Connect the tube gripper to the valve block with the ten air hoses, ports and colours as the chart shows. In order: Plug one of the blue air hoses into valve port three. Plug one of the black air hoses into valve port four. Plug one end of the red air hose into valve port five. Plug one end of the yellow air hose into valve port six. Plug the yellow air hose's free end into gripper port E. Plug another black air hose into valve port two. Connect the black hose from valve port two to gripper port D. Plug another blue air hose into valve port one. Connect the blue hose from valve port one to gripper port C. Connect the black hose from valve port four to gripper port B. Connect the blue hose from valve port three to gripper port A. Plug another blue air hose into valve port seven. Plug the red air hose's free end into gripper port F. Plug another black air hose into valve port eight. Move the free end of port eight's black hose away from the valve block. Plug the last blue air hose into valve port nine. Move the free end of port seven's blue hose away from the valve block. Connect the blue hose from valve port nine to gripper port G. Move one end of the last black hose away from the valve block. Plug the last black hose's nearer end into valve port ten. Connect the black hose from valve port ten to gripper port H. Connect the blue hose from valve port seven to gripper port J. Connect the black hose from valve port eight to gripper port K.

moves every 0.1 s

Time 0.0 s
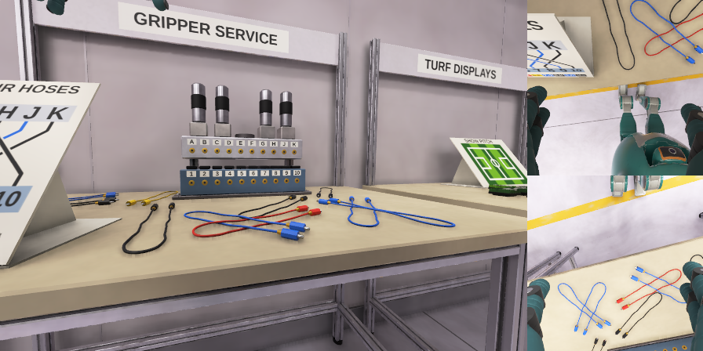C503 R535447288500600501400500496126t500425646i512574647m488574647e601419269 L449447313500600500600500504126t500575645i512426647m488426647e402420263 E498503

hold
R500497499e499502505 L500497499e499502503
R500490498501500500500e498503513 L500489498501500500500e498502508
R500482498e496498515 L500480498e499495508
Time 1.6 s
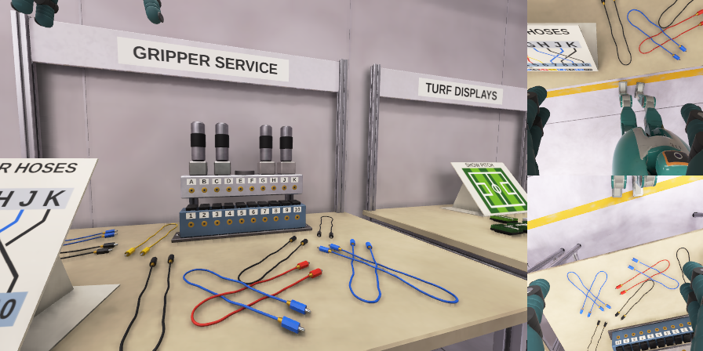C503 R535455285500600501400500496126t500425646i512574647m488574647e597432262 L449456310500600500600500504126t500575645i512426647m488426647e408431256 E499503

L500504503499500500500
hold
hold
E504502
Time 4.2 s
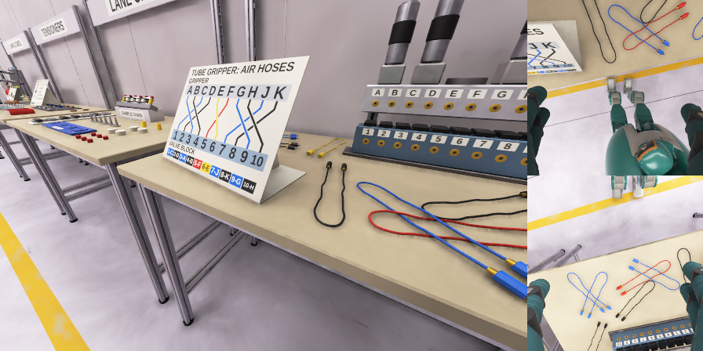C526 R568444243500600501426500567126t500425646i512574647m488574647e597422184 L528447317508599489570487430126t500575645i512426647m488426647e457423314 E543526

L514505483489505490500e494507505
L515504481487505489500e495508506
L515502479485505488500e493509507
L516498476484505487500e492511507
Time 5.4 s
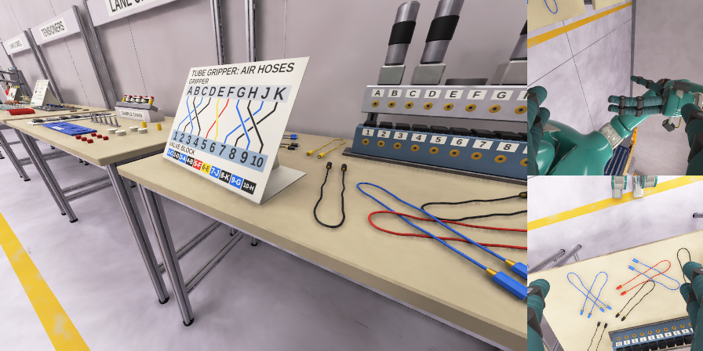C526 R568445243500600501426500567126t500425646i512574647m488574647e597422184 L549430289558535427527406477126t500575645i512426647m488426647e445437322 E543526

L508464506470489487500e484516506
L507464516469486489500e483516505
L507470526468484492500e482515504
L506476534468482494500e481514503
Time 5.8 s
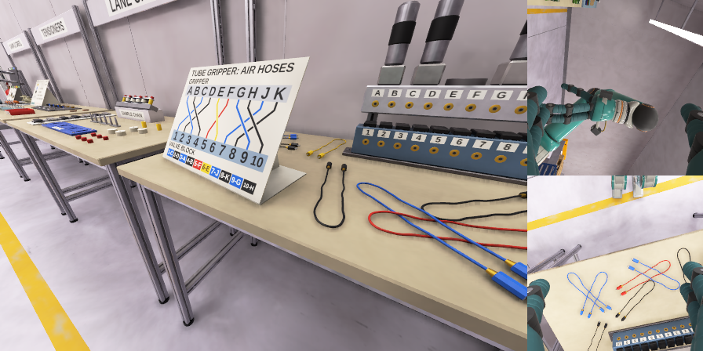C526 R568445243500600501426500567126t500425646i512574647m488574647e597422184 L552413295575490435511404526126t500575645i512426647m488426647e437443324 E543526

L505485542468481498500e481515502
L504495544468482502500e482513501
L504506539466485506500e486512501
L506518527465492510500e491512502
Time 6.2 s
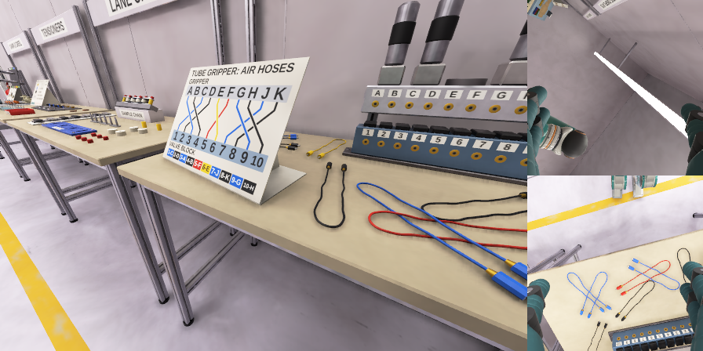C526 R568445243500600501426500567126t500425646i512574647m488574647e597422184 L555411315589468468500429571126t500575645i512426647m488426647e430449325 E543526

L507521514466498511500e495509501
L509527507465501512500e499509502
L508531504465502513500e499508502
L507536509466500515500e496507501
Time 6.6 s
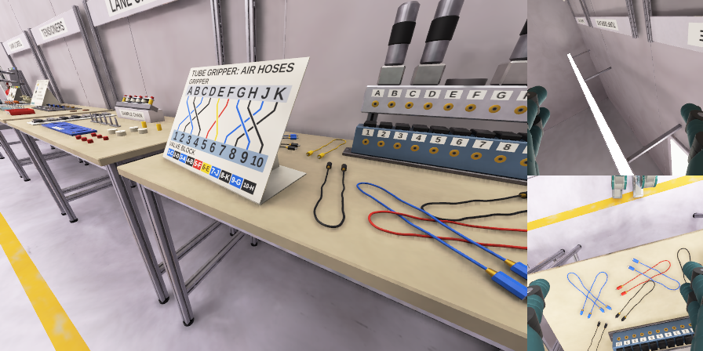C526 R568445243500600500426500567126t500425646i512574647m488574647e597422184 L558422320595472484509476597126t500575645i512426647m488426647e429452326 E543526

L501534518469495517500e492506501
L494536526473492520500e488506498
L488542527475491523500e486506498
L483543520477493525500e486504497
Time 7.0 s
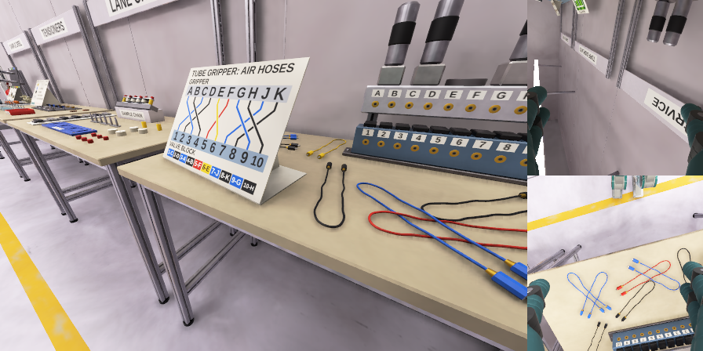C526 R568445243500600500426500567126t500425646i512574647m488574647e597422184 L556440330600498501499521598126t500575645i512426647m488426647e424456325 E543526

L478542508478497525500e486502496
L474541496478501524500e486502496
L471539485479504524500e487502496
L468532476480507523500
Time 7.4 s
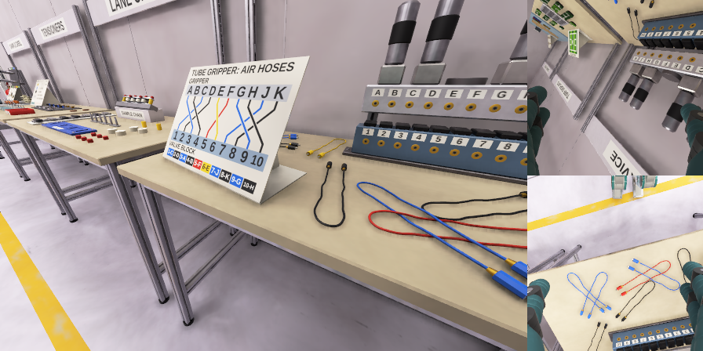C526 R568444243500600500426500567126t500425646i512574647m488574647e597422184 L545459329594534495487550586126t500575645i512426647m488426647e417456323 E543526

L464525470480511521500
L459520471484512520500
L455514483494510520500
L451511499504507520500
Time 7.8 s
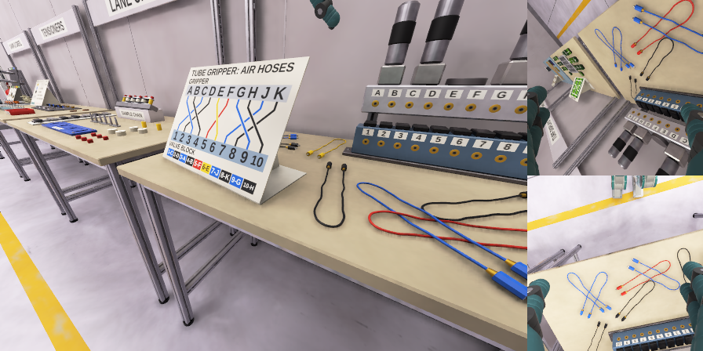C526 R568445243500600501426500567126t500425646i512574647m488574647e597422184 L527469317577557472482562576126t500575645i512426647m488426647e410455319 E543526

L448508512510504520500
L446505518512502519500
L446503519512500519500
L446500517511499519500
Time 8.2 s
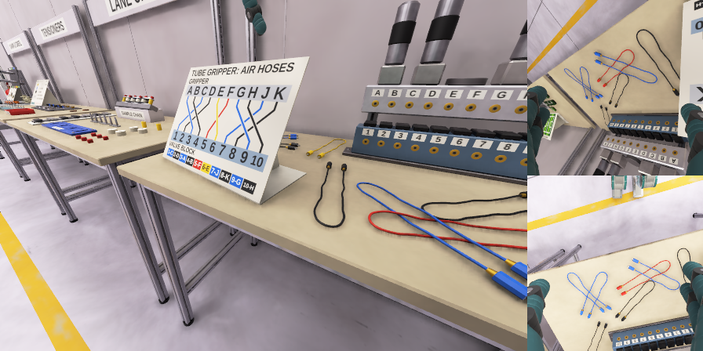C526 R568445243500600501426500567126t500425646i512574647m488574647e597422184 L503472323556580480469542585126t500575645i512426647m488426647e402449313 E543526

L448498514509499518500
L449496512508499518500
L451494510507498517500
L454493508506498515500
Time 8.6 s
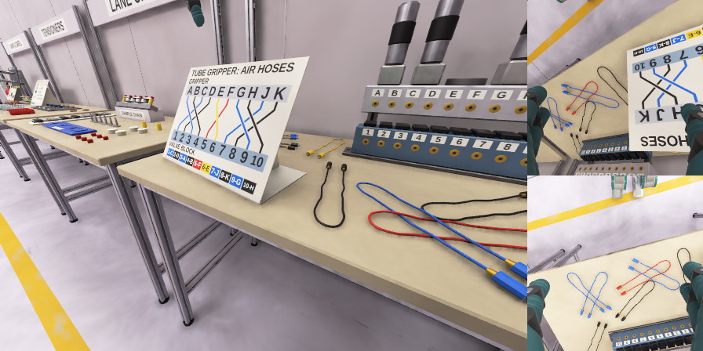C526 R568445243500600501426500567126t500425646i512574647m488574647e597422184 L480471328534594491460523589126t500575645i512426647m488426647e396445306 E543526

L456492506505498514500
L460491504504497513500
L465491502503497512500
L469492500502498511500
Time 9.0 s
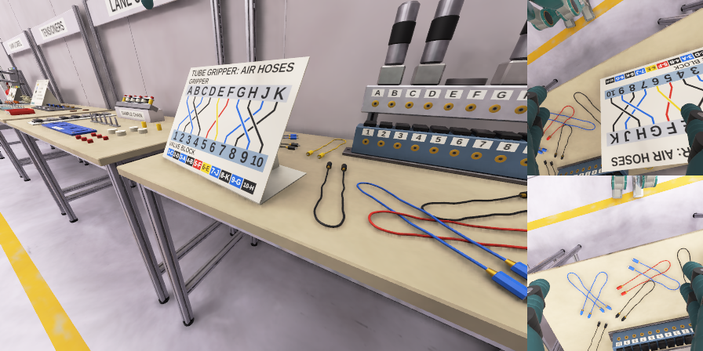C526 R568445243500600501426500567126t500425646i512574647m488574647e597422184 L462468329515599497453510588126t500575645i512426647m488426647e392442301 E543526

L472492499502498509500
L477493499502498508500
L481494498501498507500
L486496498500499505500
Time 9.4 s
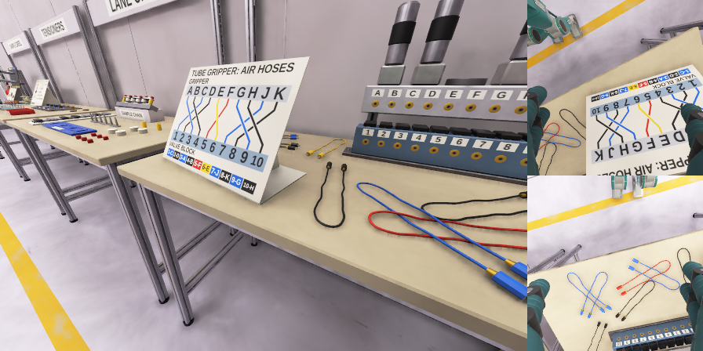C526 R568444243500600501426500567126t500425646i512574647m488574647e597422184 L451465329503600500450502587126t500575645i512426647m488426647e389441298 E543526

L490497499500499503500
L493498500500499502500
L497499500
hold
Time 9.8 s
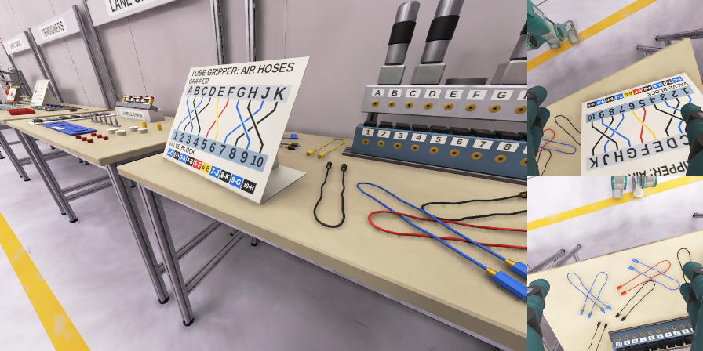C526 R568445243500600501426500567126t500425646i512574647m488574647e597422184 L447464328500600500449500586126t500575645i512426647m488426647e389441297 E543526

hold
E495501
E474506
E443513
E410520
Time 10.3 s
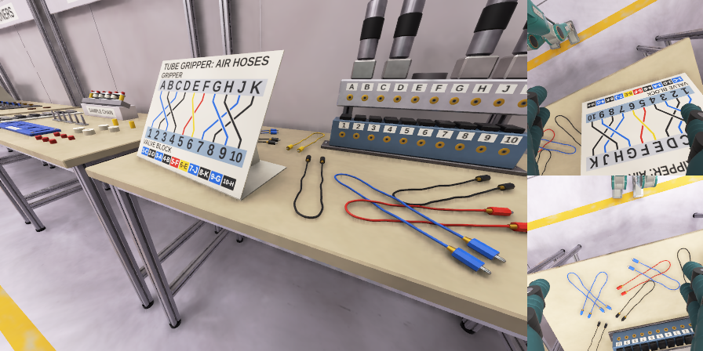C527 R564444252500600501417500556126t500425646i512574647m488574647e601421198 L433463319500600500438500578126t500575645i512426647m488426647e379440280 E535528

E387525
E380527
E391525
E418519
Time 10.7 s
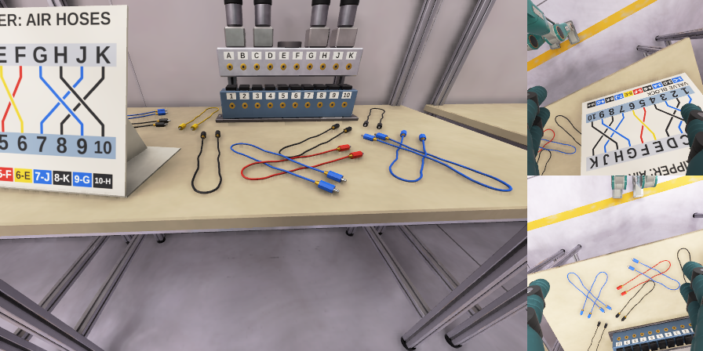C534 R543441278500600501401500510126t500425646i512574647m488574647e601418248 L396460275500600500408500539126t500575645i512426647m488426647e367437215 E506534

hold
hold
hold
hold
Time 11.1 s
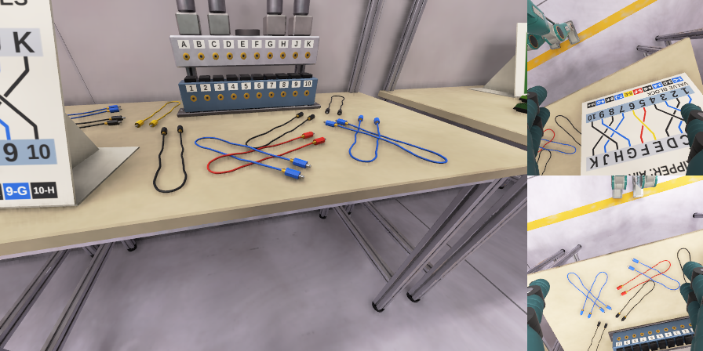C535 R536440283500600501400500499126t500425646i512574647m488574647e598417259 L390459263500600500404500529126t500575645i512426647m488426647e369436200 E500536

hold
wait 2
R499506503500505500500t500501500i500499500m500499500e502498497
R497514507500511500500t500507503i500495502m500495502e501495495
R495525512500519500500t500505500i500495500m500495500e501494494
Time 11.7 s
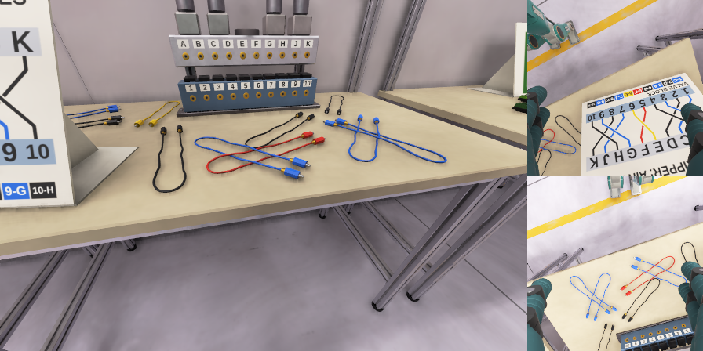C535 R535444285500600501401500511126t500429647i512571648m488571648e598417258 L390459263500600500404500529126t500575645i512426647m488426647e369436200 E500536

R493533517500527500500t500508499i500492499m500492499e499497498
R492542521500533500500t500508498i500491499m500491499e498506507
R490545523500536500500t500503500i500501500m500501500e495509511
R490547524500537500500t500507501i500495501m500495501
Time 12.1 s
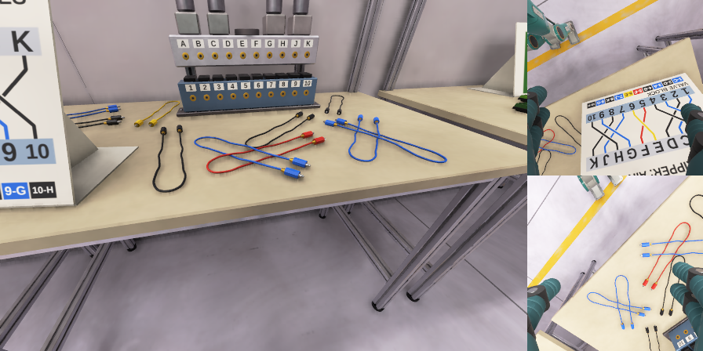C535 R531463294501600500419501558112t500436646i512565647m488565647e597418260 L390459263500600500404500529126t500575645i512426647m488426647e369436200 E500536

R490545523501537500500t500502500i500493500m500493500
R491547523501538500500t500508499i500490499m500490499
R490547524501538500500t500508499i500491499m500491499e488511514
R490546524500538500500t500508499i500490499m500490499e486511514
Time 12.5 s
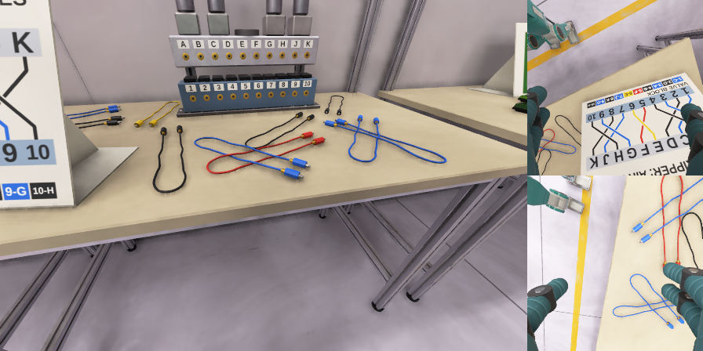C535 R527483305501600500464501593091t500445646i512553647m488553647e592423267 L390459263500600500404500529126t500575645i512426647m488426647e369436200 E500536

R490545523500538501500t500506500i500488500m500488500e485513515
R491546523501537500500t500506500i500488500m500488500
R491545523501537500500t500507500i500488500m500488500
R491543522501536500500t500507500i500488500m500488500
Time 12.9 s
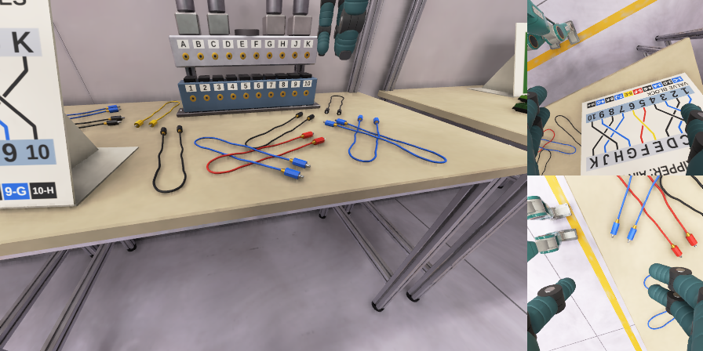C535 R523504315501600499520501598069t500453646i512539646m488539646e585430274 L390459263500600500404500529126t500575645i512426647m488426647e369436200 E500536

R492540520501535500500t500508500i500488500m500488500
R494532516501528500500t500508500i500488500m500488500e485512509
R495523511501521500500t500511500i500489500m500489500
R497513506501514500500t500512500i500495500m500495500
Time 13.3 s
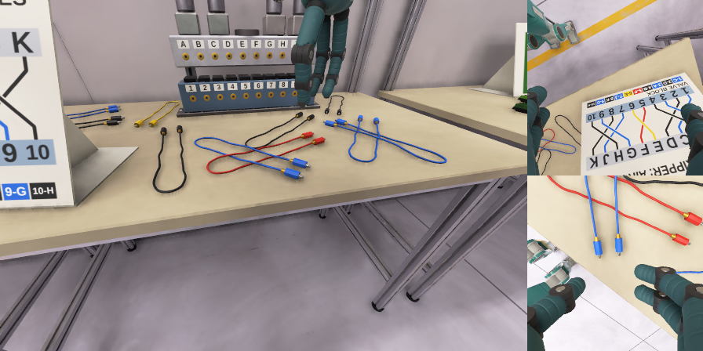C535 R520516321500600499556500583045t500464646i512525647m488525647e578436278 L390459263500600500404500529126t500575645i512426647m488426647e369436200 E500536

R499510503501509500500t500512500i500495500m500495500
R500517502501507501500t500512500
R500526501500505501500t500504499i500494499m500494499
R500526500500503500500t500503500i500499500m500499500
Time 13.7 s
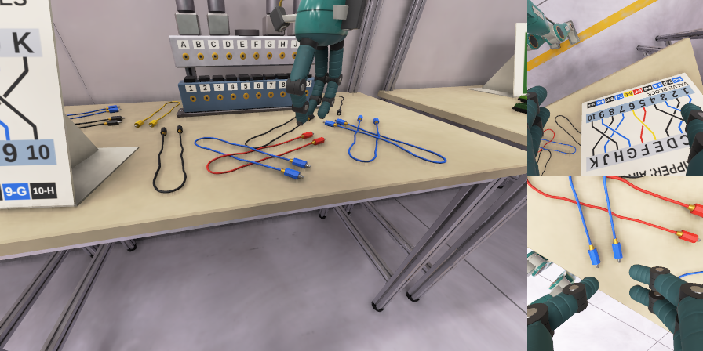C535 R520525322500600500564500577029t500475645i512521646m488521646e577440280 L390459263500600500404500529126t500575645i512426647m488426647e369436200 E500536

R499519500t500505499i500497499m500497499
R500510499500500500500t500511497i500493498m500493498
R500503500t500501500i500499500m500499500
Ri500503501m500503501
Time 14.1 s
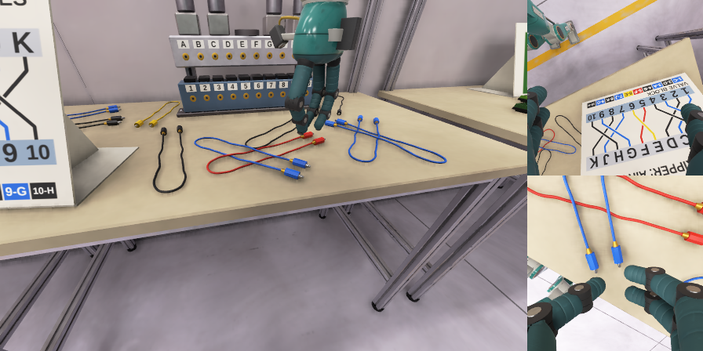C535 R519529322500600500564500577020t500481644i512518645m488518645e576443281 L390459263500600500404500529126t500575645i512426647m488426647e369436200 E500536

hold
R500501500
R499506501500498500500
R498513502500496500500e495505503
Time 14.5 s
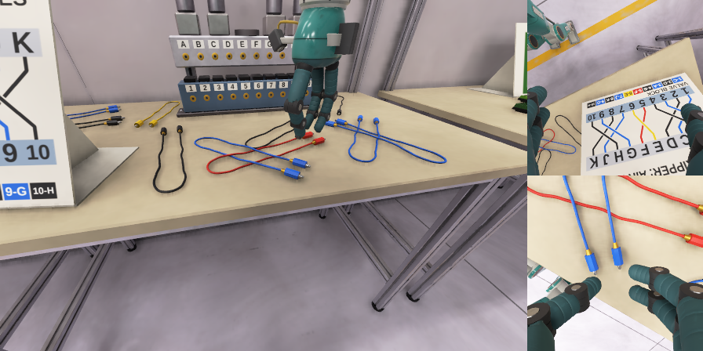C535 R519531322500600500562500578026t500478645i512521646m488521646e576444281 L390459263500600500404500529126t500575645i512426647m488426647e369436200 E500536

R497522504500494500500e492511505
R496529505500492500500
R497531505500492500500t500504499i500497499m500497499
R498530503500494500500t500503500i500497500m500497500
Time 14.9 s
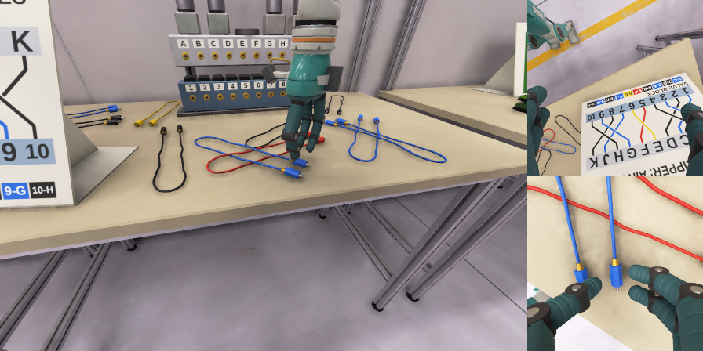C535 R518543324500600499553501585024t500479645i512520646m488520646e572451284 L390459263500600500404500529126t500575645i512426647m488426647e369436200 E500536

R498524501501496500500t500503499
R499516500t500509497i500493498m500493498
R500507500t500502500i500498500m500498500
R500505499t500507499i500495499m500495499
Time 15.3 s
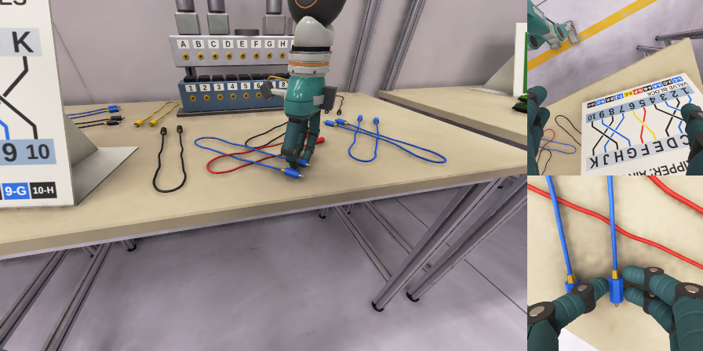C535 R517548325500600501551499586013t500485643i512515645m488515645e571456285 L390459263500600500404500529126t500575645i512426647m488426647e369436201 E500536

Rt500506498i500495499m500495499
Rt500511496i500491497m500491497
Rt500512495i500490497m500489497
Rt500512495i500490497m500489497
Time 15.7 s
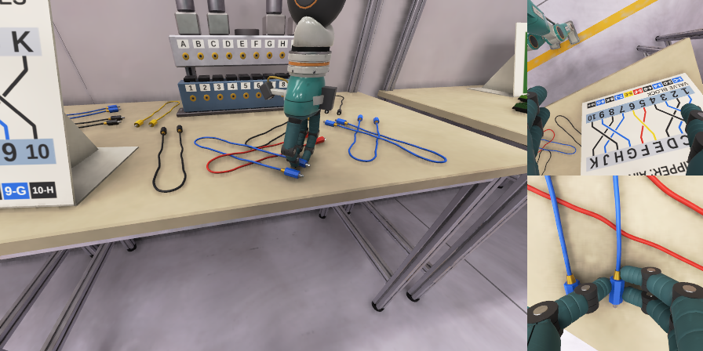C535 R517548325500600501551499586007t500488643i512513644m488513644e571456285 L390459263500600500404500529126t500575645i512426647m488426647e369436201 E500536

Rt500512495i500490497
Ri500490497m500489497
Rt500513494i500489496
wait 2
R500496498
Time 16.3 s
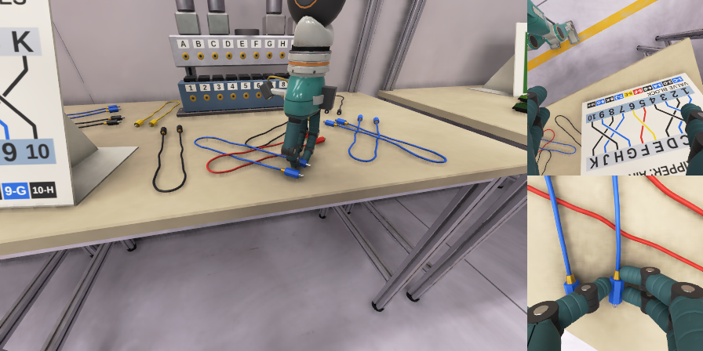C535 R517548325500600501551499586007t500488643i512512645m488513645e571456285 L390459263500600500404500529126t500575645i512426647m488426647e369436201 E500536

R501487498499499500500
R503476499500493500500e505484496
R506471499500485500500m500488495e509481495
R510473497500477500500e514484494
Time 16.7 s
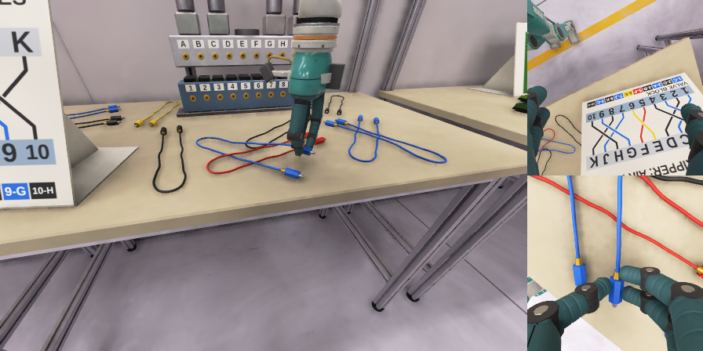C535 R519539324500600501541499591007t500488643i512512645m488513645e574450283 L390459263500600500404500529126t500575645i512426647m488426647e369436200 E500536

R512479496500471500500t500511496i500491497m500490496e517489494
R514480497500466500500e518490493
R515485496500464500500t500513495i500490497m500489496e519494494
R516486496501464500500t500514493i500488495m500488495e520495493
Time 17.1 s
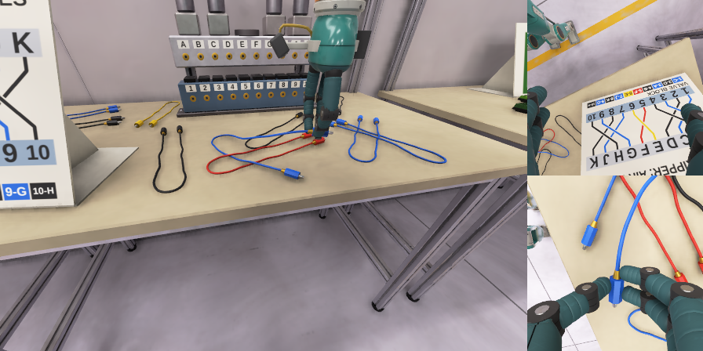C535 R525531323500600502493498600007t500488644i512512645m488513645e582446280 L390459263500600500404500529126t500575645i512426647m488426647e369436200 E500536

R515486496501464500500e520495493
R513487497500467501500e517496493
R512490497500471500500
R509490498500479500500
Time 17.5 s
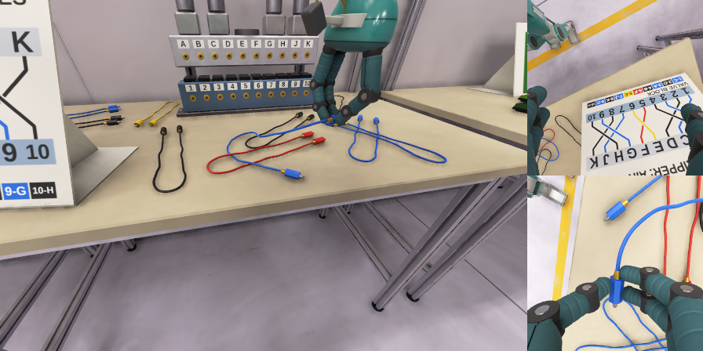C535 R531524321498600503446497584007t500489643i512512645m488513645e590444277 L390459263500600500404500529126t500575645i512426647m488426647e369436200 E500536

R506495498500486500500
R503498499500493500500
hold
hold
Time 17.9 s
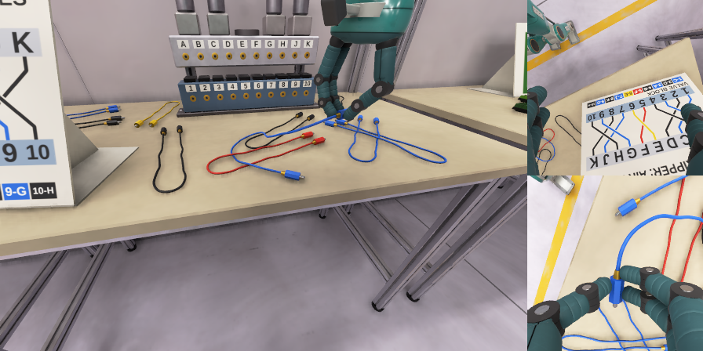C535 R532523321498600503435497576007t500489643i512512645m488513645e592444276 L390459263500600500404500529126t500575645i512426647m488426647e369436200 E500536

hold
B502501501
B508505504
B516512508
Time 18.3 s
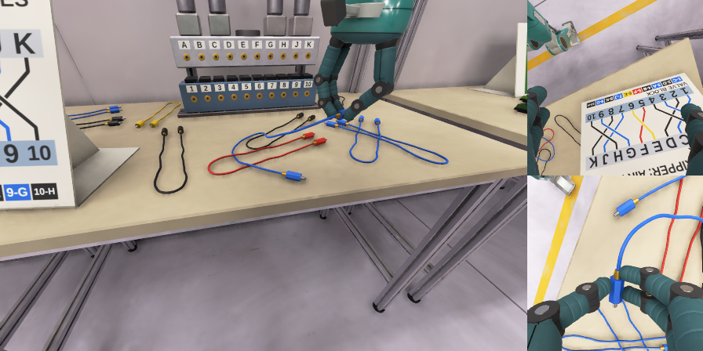C535 R532523321498600503436496576007t500489643i512512645m488513645e591444277 L391459263500600500404500529126t500575645i512426647m488426647e368436201 E500536

B524518511
B532523515
B538528518
B543531521
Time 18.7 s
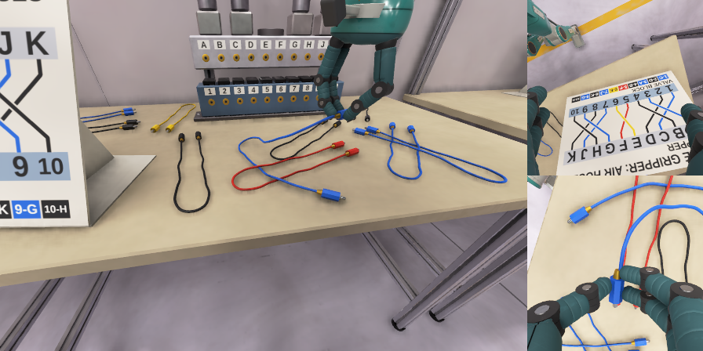C535 R532523321498600503436497576007t500489643i512512645m488513645e591444277 L390459263500600500404500529126t500575645i512426647m488426647e368436201 E500536

B546534522
B549536523
B549536523
B548535523
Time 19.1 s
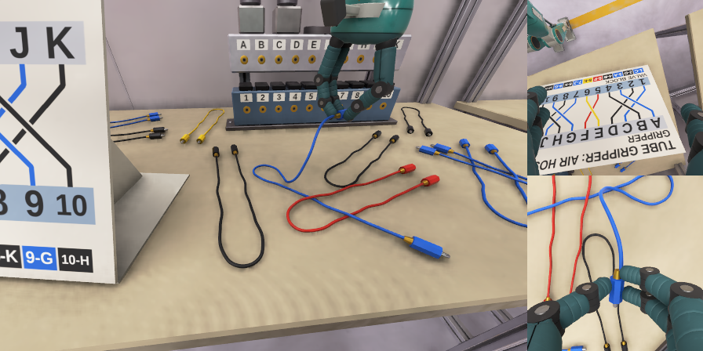C535 R532523321498600502436497576007t500489643i512512645m488513645e592444276 L390459263500600500404500529126t500575645i512426647m488426647e369436200 E500536

B545533522
B542531521
B537527518
B531522515
